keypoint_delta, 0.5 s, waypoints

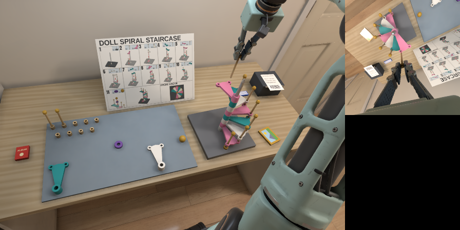R 280 431 646, -2 98 21, -100 0 -7, 13. Base. Camera 770, 8 77 63, 99 -10 0

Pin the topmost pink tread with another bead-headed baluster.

R501509499495500500504500500
